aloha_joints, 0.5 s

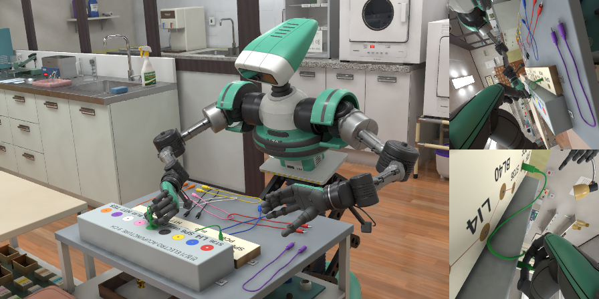R joints 82 30 -73 89 10 -30 -12, 740 -4 91, 92 -12 -37, 17 98 11, 0, tips 15 37 106, 19 56 108, 7 45 63, -10 43 56, -22 42 51. L joints 77 63 -47 63 140 -84 -155, 638 355 146, 74 -51 -43, 57 82 0, 96, tips 15 12 123, 21 -106 124, 4 -106 125, -13 -107 122, -28 -104 102. Torso joints 114. Base. Camera 1573 1043 676, -71 -64 -28, -66 75 -5
[1.348, 1.106, -0.821, 1.102, 2.449, -1.464, -2.697, 1.00, 0.015, 0.012, 0.123, 0.021, -0.106, 0.124, 0.004, -0.106, 0.125, -0.013, -0.107, 0.122, -0.028, -0.104, 0.102, 1.428, 0.520, -1.280, 1.561, 0.182, -0.516, -0.213, 0.00, 0.015, 0.037, 0.106, 0.019, 0.056, 0.108, 0.007, 0.045, 0.063, -0.010, 0.043, 0.056, -0.022, 0.042, 0.051, 0.114, 0.000, 0.000, 0.000]

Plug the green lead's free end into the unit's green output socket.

[1.354, 1.101, -0.823, 1.095, 2.445, -1.467, -2.695, 1.00, 0.015, 0.012, 0.123, 0.021, -0.106, 0.124, 0.004, -0.106, 0.125, -0.013, -0.107, 0.122, -0.028, -0.104, 0.102, 1.405, 0.517, -1.278, 1.545, 0.159, -0.503, -0.208, 0.00, 0.021, 0.059, 0.091, 0.023, 0.036, 0.093, 0.007, 0.045, 0.062, -0.010, 0.043, 0.055, -0.021, 0.041, 0.052, 0.113, 0.000, 0.000, 0.000]
